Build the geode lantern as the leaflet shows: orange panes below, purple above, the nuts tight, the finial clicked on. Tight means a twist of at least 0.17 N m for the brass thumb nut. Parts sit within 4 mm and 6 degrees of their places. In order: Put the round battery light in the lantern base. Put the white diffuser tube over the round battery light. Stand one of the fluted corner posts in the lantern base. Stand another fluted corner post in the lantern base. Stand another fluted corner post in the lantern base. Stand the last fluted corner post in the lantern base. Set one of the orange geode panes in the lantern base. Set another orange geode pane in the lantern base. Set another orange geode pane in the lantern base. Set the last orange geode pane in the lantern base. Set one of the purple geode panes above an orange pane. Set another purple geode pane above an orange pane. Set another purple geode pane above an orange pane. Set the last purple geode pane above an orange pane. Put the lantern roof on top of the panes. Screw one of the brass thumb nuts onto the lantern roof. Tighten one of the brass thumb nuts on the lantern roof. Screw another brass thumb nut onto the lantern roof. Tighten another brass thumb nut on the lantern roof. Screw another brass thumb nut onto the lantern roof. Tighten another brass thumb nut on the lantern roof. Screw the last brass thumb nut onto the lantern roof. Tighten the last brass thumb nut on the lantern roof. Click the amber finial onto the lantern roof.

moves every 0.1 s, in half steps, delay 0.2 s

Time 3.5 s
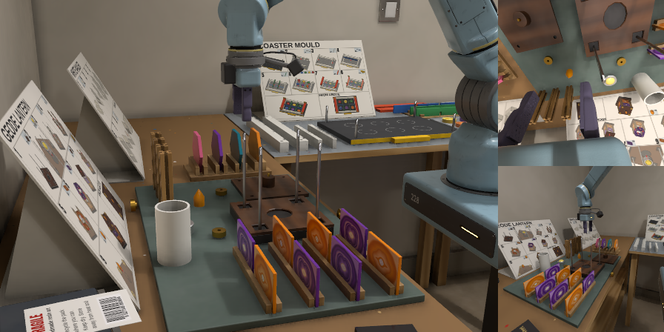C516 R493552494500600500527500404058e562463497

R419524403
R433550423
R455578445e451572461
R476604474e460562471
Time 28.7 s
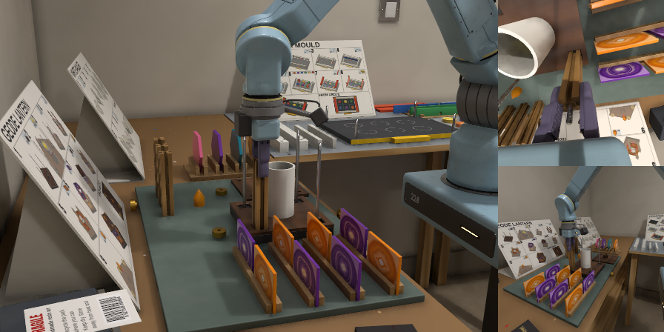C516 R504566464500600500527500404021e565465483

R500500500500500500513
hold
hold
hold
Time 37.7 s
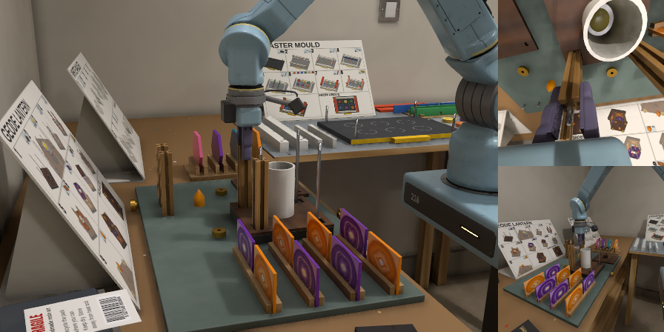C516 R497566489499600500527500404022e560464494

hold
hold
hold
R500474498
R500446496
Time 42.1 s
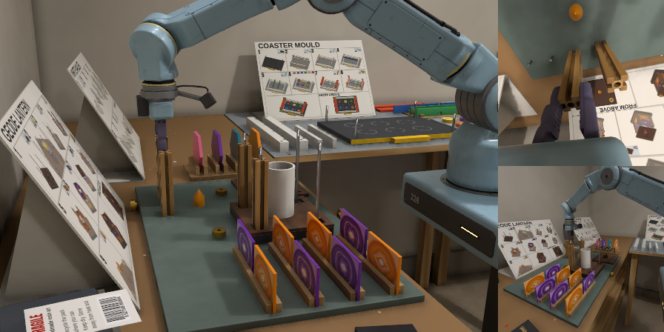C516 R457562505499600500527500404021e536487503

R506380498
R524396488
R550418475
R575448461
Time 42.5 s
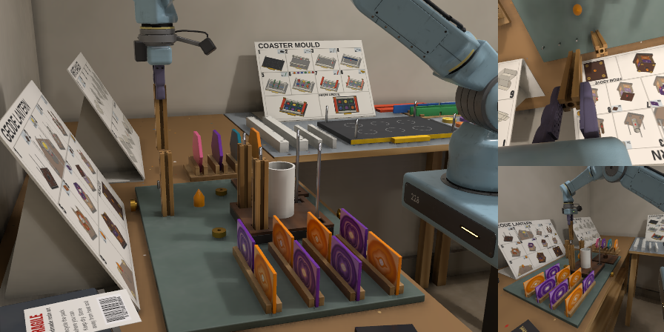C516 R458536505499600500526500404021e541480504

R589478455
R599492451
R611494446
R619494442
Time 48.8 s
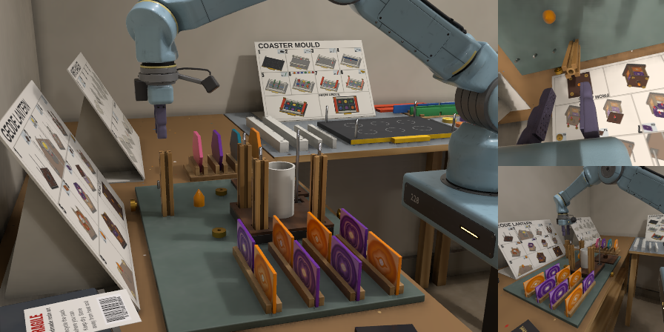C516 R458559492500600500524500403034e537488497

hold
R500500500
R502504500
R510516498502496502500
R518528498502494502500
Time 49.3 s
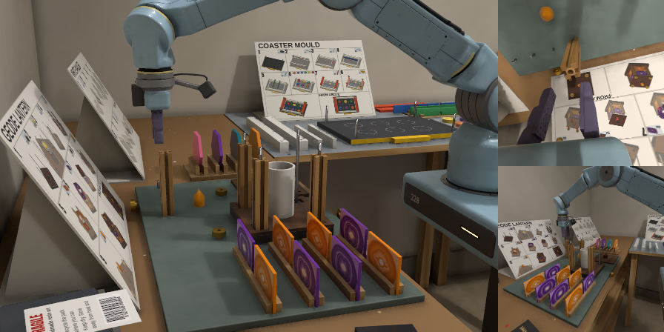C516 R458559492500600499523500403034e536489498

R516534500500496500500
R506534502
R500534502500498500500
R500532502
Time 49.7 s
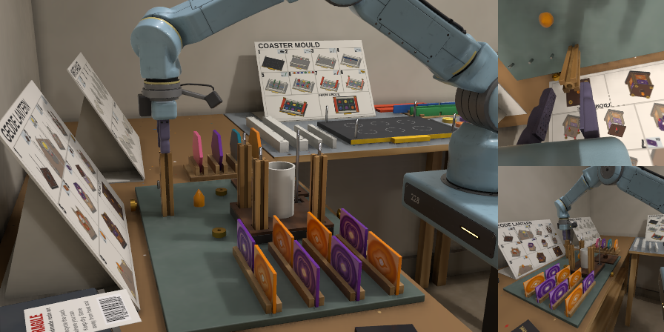C516 R460566492499600500526500404034e537488497

R500520504
R500506502
hold
hold
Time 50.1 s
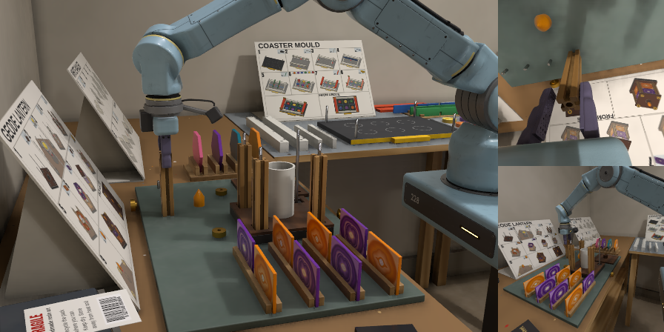C516 R460571492499600500527500404034e536490497

R500500500500500500466
hold
hold
hold
hold
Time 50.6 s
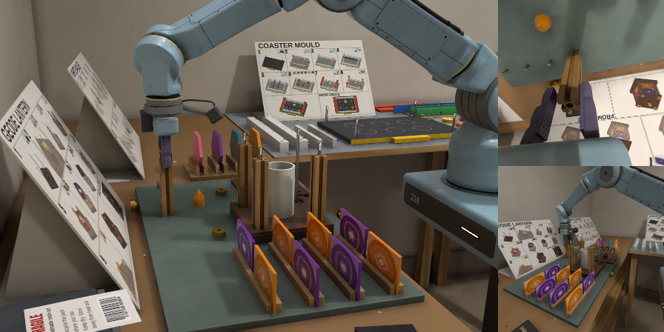C516 R460571492499600500527500404022e536489497

hold
hold
hold
R500472500
R500440500
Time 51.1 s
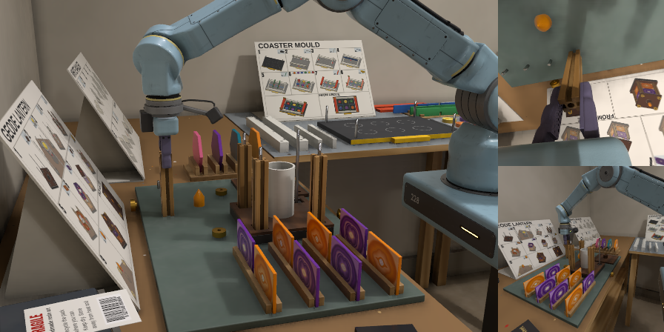C516 R460571492499600500527500404021e536489497

R500410500
R500394500
R502384500
R508388500
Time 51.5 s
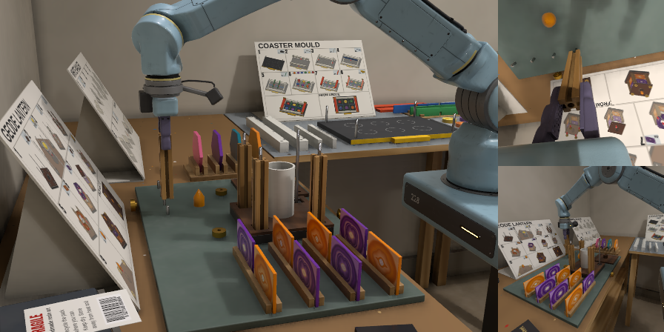C516 R460556492499600500527500404021e540483498

R532402500e538456497
R560424503
R586450503
R600476506
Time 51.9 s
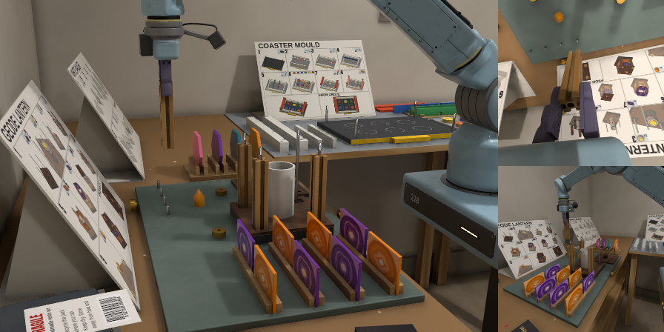C516 R465533492499600500527500404021e549473498

R610486504
R620486504
R624486506
R624486506
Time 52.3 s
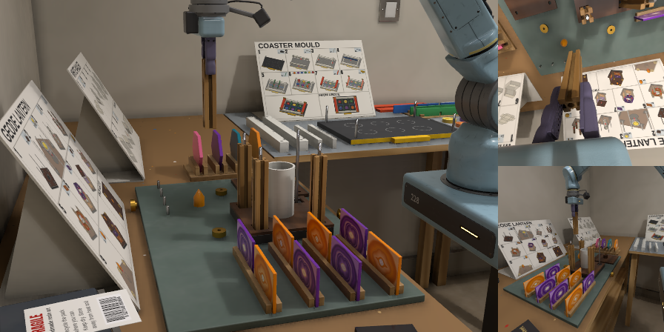C516 R488528494499600500527500404021e571456501

R618488504
R604488504
R572502503
R540520503
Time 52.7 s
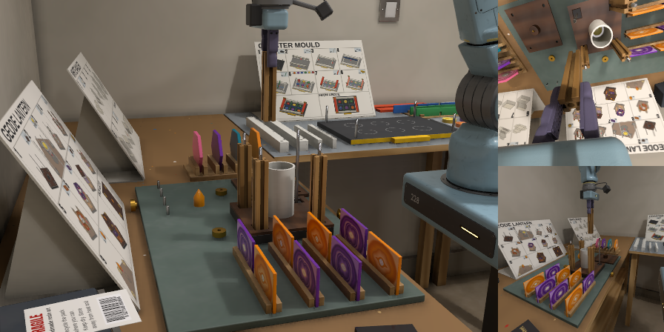C516 R514525495499600500527500404021e593447507

R516522500
hold
R500500500
hold
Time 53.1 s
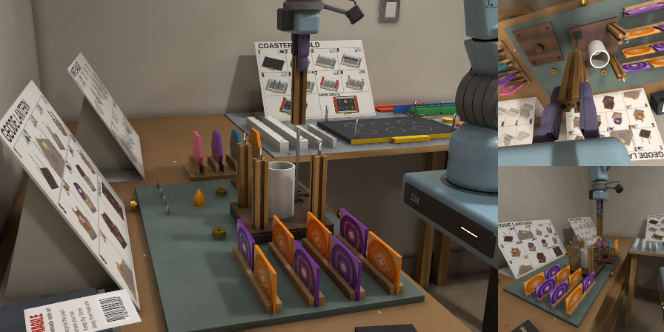C516 R522528496499600500527500404021e597446508

hold
R500504500
R500512498
R500514498
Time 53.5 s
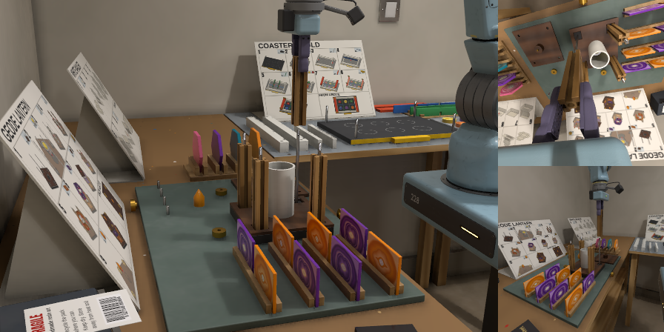C516 R522528496499600500527500404021e596446508

R500514500
R500510500
R500504500
hold
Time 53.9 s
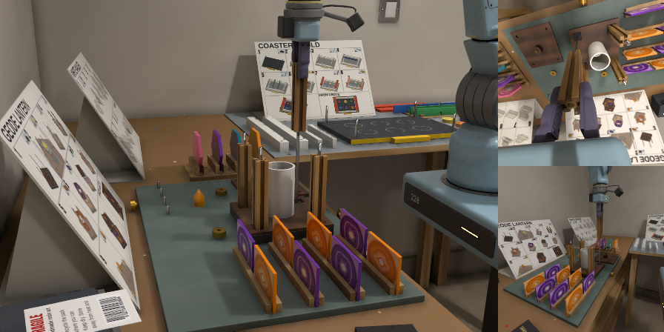C516 R522531495499600500527500404021e595446508

hold
R500524500
R500552500
R500572500
R500578500
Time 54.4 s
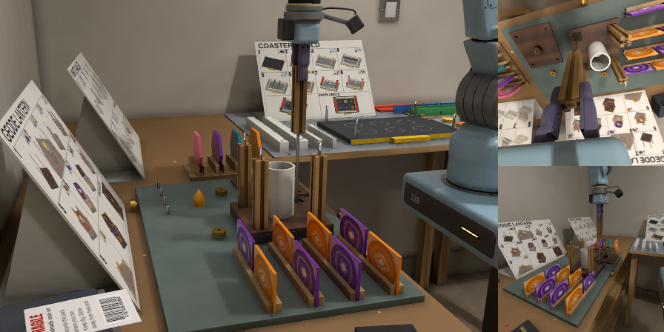C516 R522535495499600500527500404021e593447507

R500582500
R500580500
R502576500
R502568500
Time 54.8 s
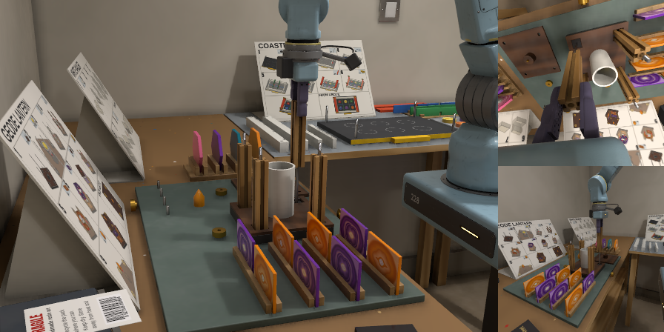C516 R522552495499600500527500404021e583450503

R500550500
R500530500
R502512500
hold
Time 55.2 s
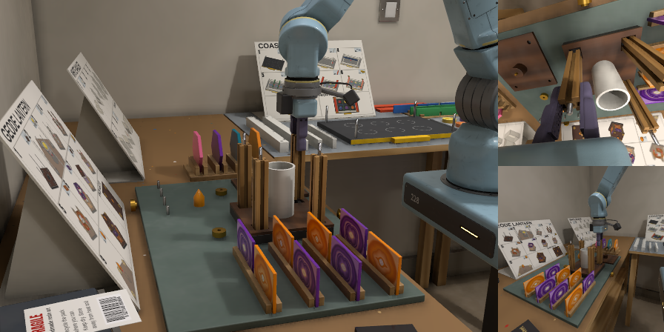C516 R522566495499600500527500404021e576454501

R500500500
hold
R500500500500500500515
R500500500500500500513
hold
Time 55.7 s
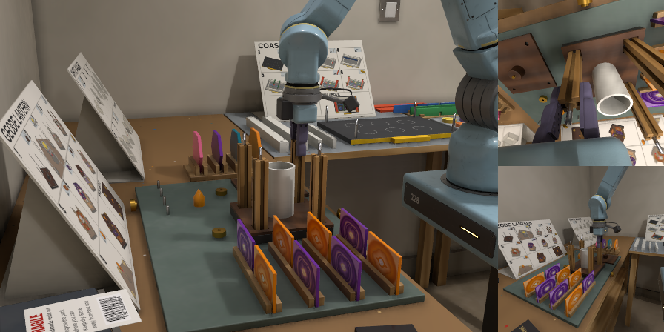C516 R522567495499600500527500404022e575454501

hold
hold
hold
R500474498
R500444496
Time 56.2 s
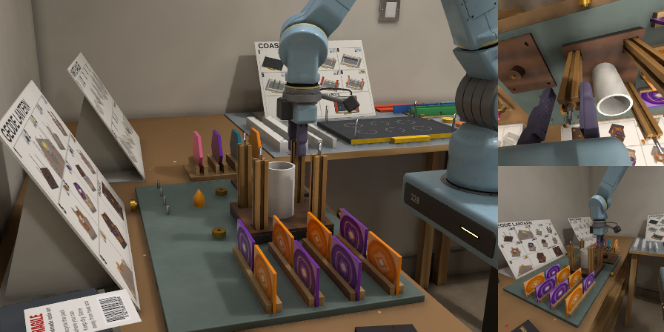C516 R522567495499600500527500404034e575454501

R502414498
R500400496500502500500
R496408488500510500500
R492432476500522498500
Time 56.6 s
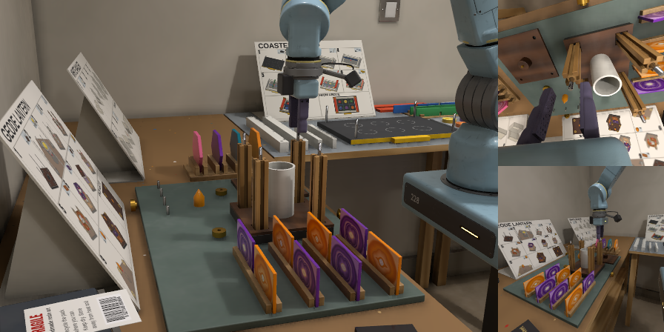C516 R522550495499600500527500404034e587449504

R487478456500538498500
R483516438500554500500
R481540426500562500500
R479546422500566500500
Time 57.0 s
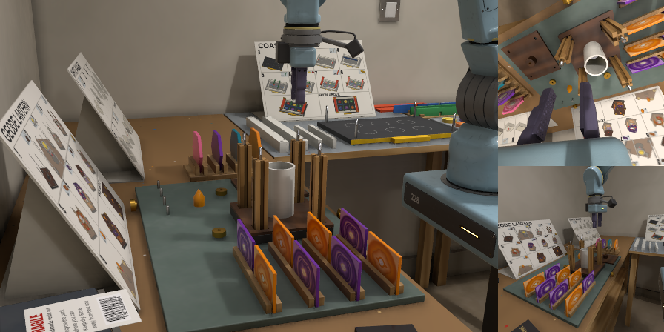C516 R520543486499600500499500400034e588449501

R479548424500568500500e465530431
R481548424498568500500
R481548424498568500500
R479546426500566500500
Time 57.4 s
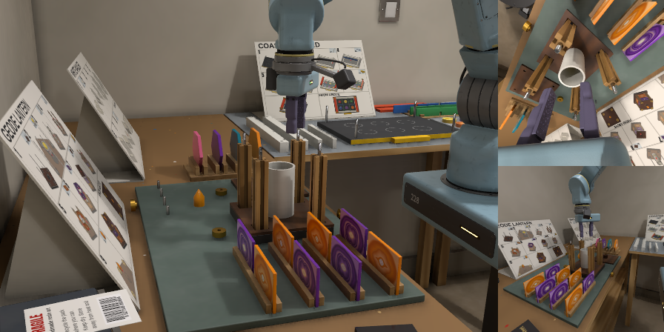C516 R516553469500600500450500413034e580455487

R481548424500566500500
R481548426500566500500
R483548434500560502500
R485550444500550502500
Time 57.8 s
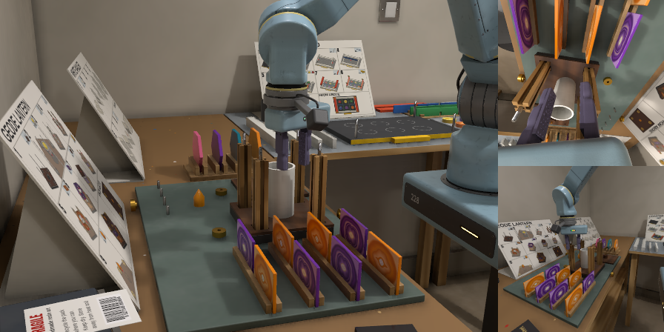C516 R512564452500600500414500449034e575465471

R491552466498530500500
R496550488498512500500
R500530500
R502510500
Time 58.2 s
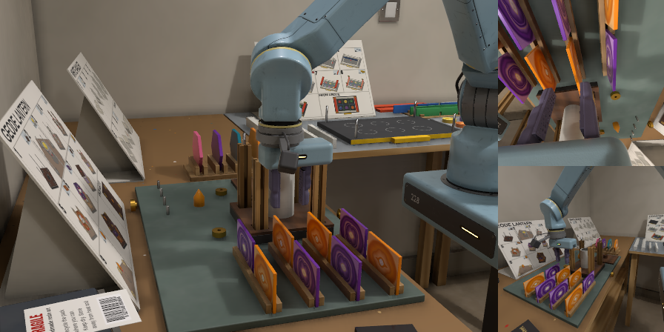C516 R510575444500600500404500472034e571474461

R500500500
hold
R500504500500500500477
R504518504
R508534506500502500500
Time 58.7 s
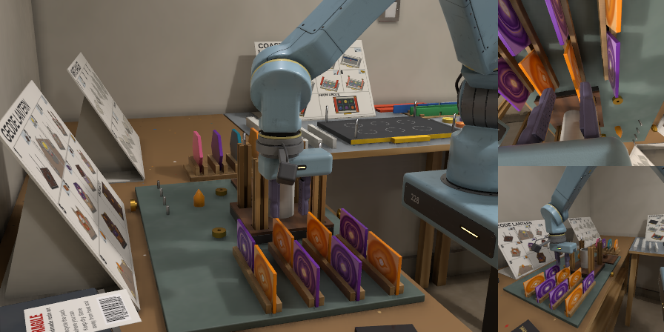C516 R510576444500600500404499472034e571474461

R508540506
R506536504
R502520502
hold
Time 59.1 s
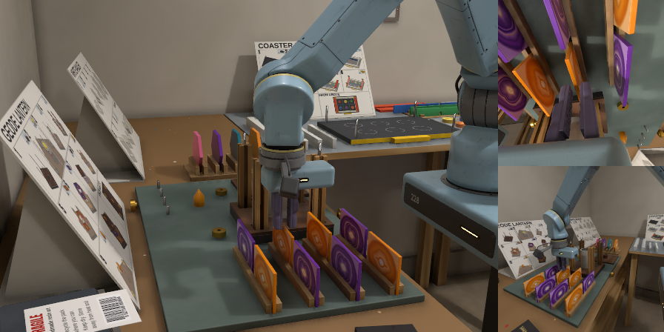C516 R511583445500600500404500473011e569477459

hold
R500500500500500500489
hold
hold
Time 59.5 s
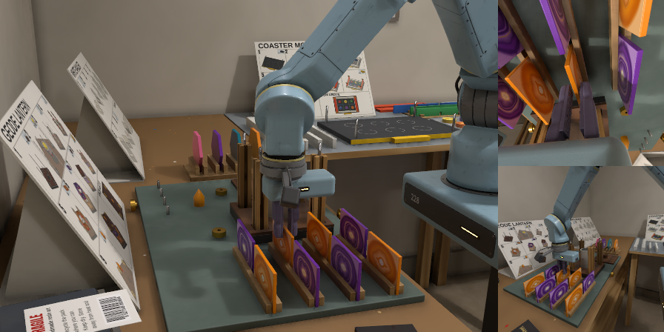C516 R511585445500600500404499473011e568478459

hold
hold
hold
hold
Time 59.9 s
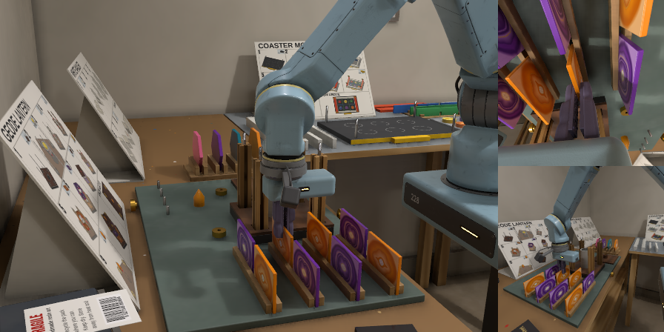C516 R511585445500600500404500473003e568478459

hold
R500474498
R500446498
R498416500
R498398500
R500388500
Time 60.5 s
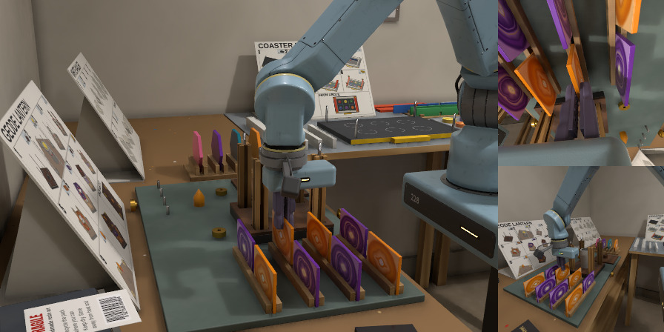C516 R511577445500600500404499473003e573472462

R500390502
R494392514
R490402532
R477430564
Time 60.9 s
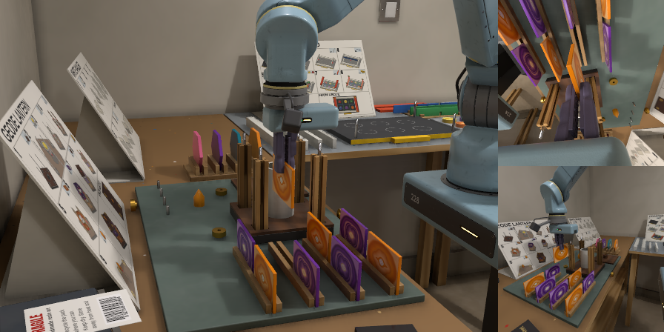C516 R511553445499600499404499473003e580463470

R467454592
R462472605
R464482603
R473506582
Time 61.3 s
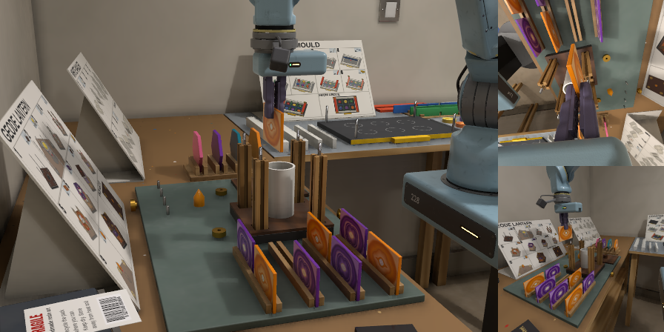C516 R505539461499600499404499473003e579458480

R481528556
R490544528
R496550510
R500532500
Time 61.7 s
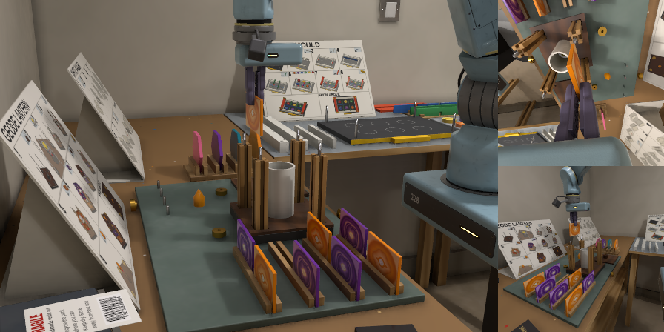C516 R500541477499600500404499473003e574459483

hold
hold
hold
R500508500
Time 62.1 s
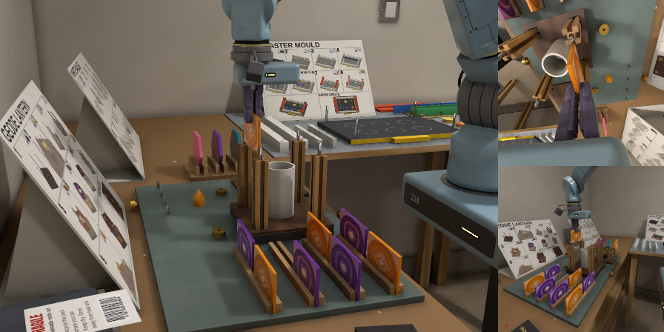C516 R500547477499600500404499473003e573460483

R500514500
R500516500
R500514500
hold
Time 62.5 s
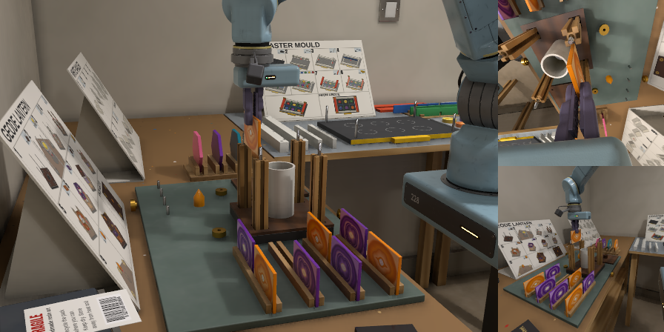C516 R500549477499600500404499473003e572461482

hold
hold
R500528500
R500558500
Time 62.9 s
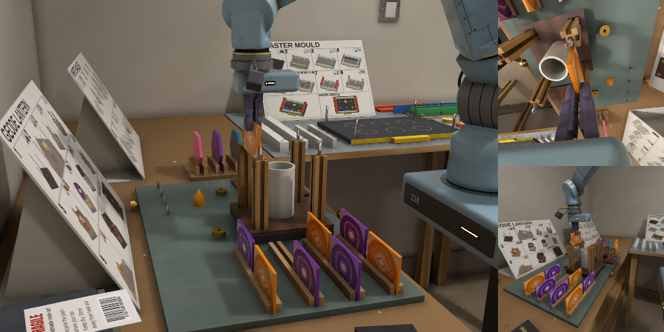C516 R500550477499600500404499473003e572461482

R500576500
R500580500
R500582500
R500578500
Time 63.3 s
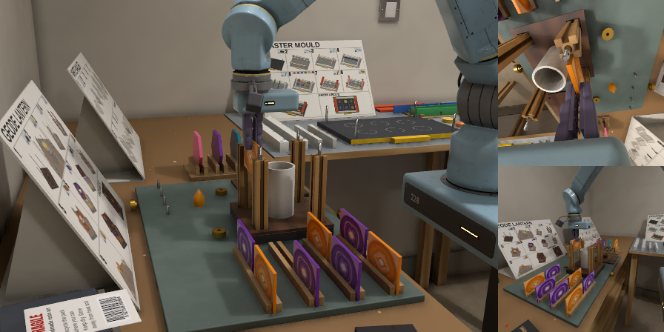C516 R500563477500600500404499473003e566467479

R500556500
R502536500
R502516500
hold
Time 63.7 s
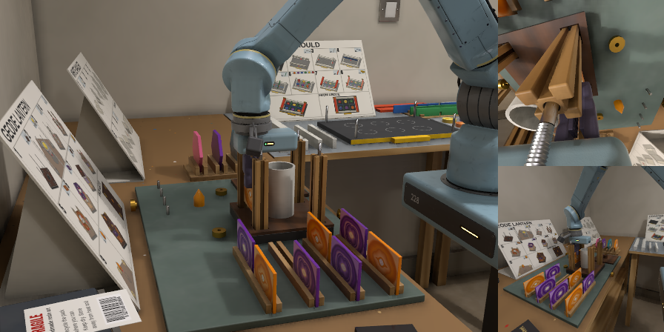C516 R500578477499600500404499473003e560472476

hold
R500500500500500500514
R500500500500500500506
hold
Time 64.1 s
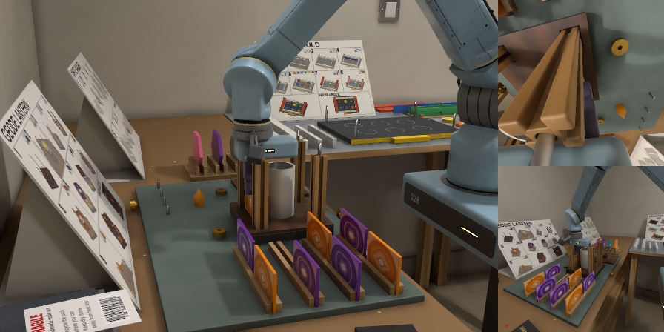C516 R500579477499600500404499473004e560473476

hold
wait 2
R498472500
R496440500
R498408498
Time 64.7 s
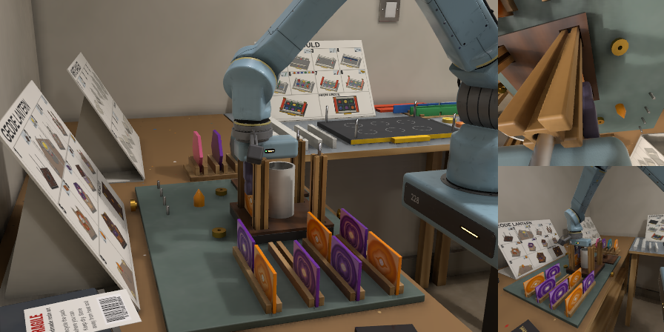C516 R500578477500600500404500473012e561472477

R502392496
R514400484
R531426464500502500500
R553468435500506498500
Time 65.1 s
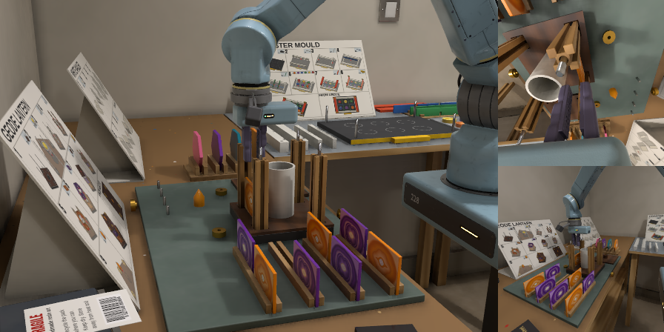C516 R500558476499600500404499473012e571463480

R571506415500508498500
R581530405500508500500
R577542409500508500500
R561568431
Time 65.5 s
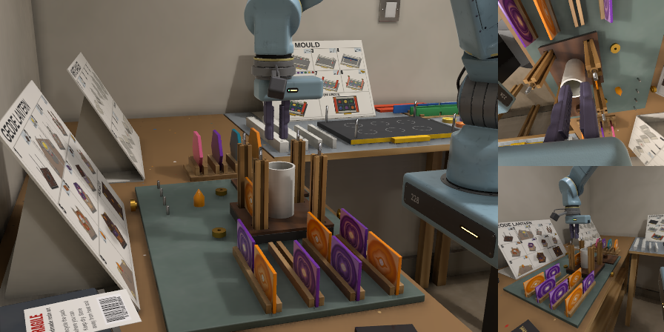C516 R513553461500600500403500477012e582459475

R539592455500502500500
R516588480500502500500
R506570494
R500538502
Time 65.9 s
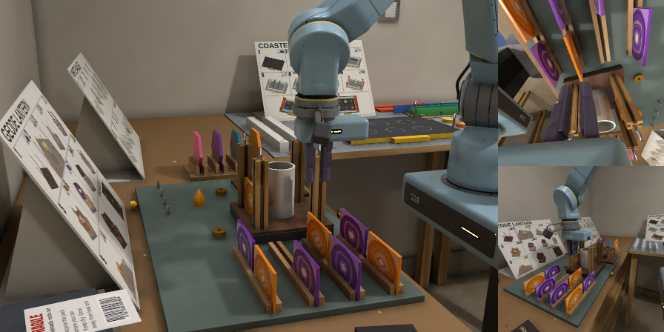C516 R525569448500600500402500481012e582465465

hold
hold
hold
R502518500500492500500
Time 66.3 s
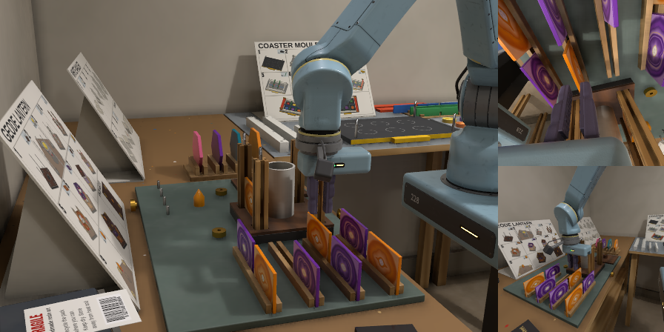C516 R525576448500600500402500481012e580467464

R506534502500484500500
R506540502500488500500
R504536502500494500500
R502522500
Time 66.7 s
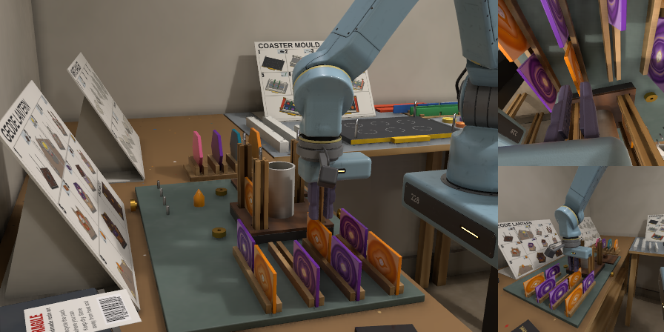C516 R525581448500600500403500474012e577470463

hold
hold
R500500500
R500500500500500500488
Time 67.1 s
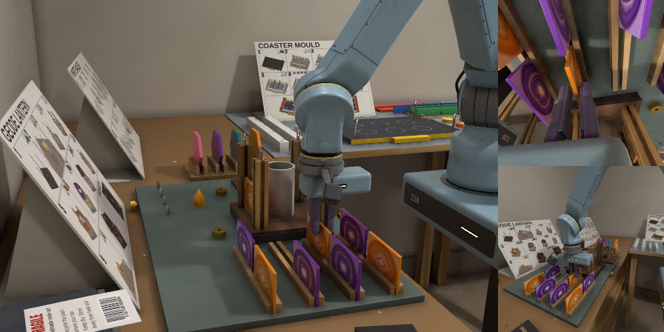C516 R526585448500600500404500473012e575471462

hold
hold
hold
hold
hold
